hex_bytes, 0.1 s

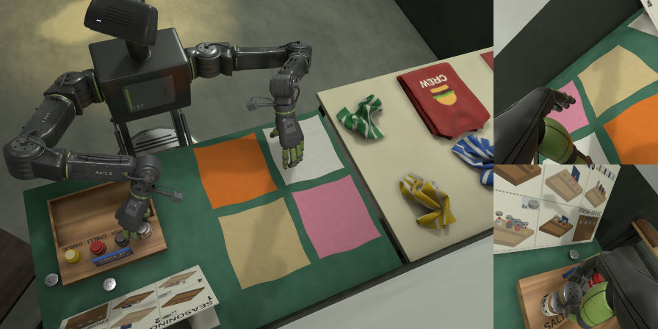R -199 1092 311, 0 100 0, -46 -1 -89, 30, tips 15 23 124, 24 69 125, 6 68 126, -10 43 56, -22 42 51. L 220 1011 555, 0 100 0, -38 0 93, 96, tips 15 12 123, 21 -106 124, 4 -106 125, -13 -107 122, -28 -104 102. Base. Camera 1216, 10 89 44, 99 -11 0

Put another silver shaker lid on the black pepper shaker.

7648A381A80180D806D6F800800800800800800800800800800800800800800800800800800800800800000800800800800800800800800800800800800800800800800800800
